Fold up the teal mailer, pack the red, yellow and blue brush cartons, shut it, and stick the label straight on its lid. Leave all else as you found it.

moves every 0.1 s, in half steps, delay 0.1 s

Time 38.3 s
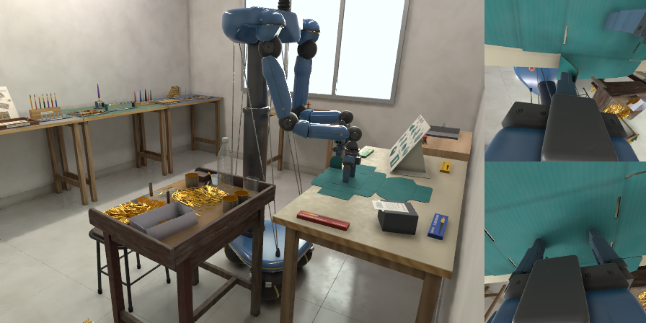C518 R639651648501600500445500417090e562582665 L634639690486597478447474419000e593585765

L482536467525502484500
L489542479519502487500
L497540490513500493500
L500534496508500497500
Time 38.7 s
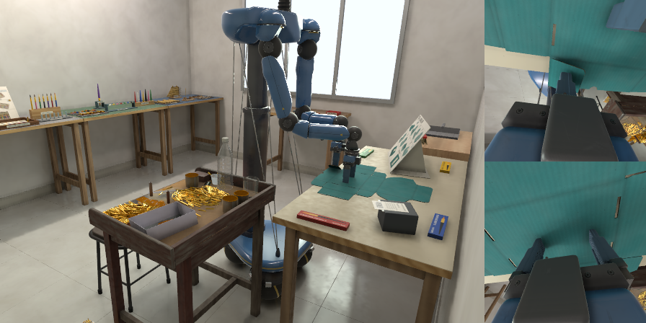C518 R639651648500600500445500417090e562582665 L631647685496600493445492417000e597585759

L500524498504500498500
hold
L502484498
L504460500502500500500
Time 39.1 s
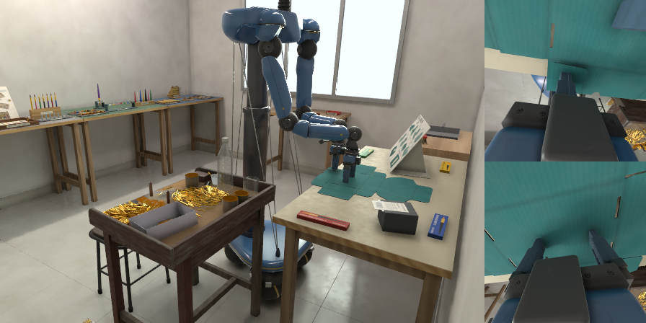C518 R639651648501600500445500417090e562582665 L631648685497600495445495417000e597585759

L511440511506500496500
L522436528508500495500
L542454557
L555474580
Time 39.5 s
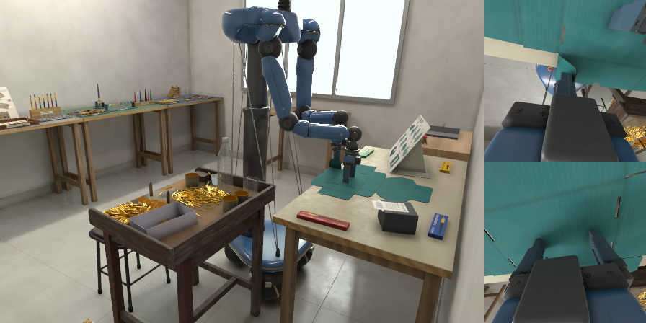C518 R639651648501600500445500417090e562582665 L636636692500600499445499417000e596585761

L538490557502500500500
L515500519
L504502500502500500500
hold
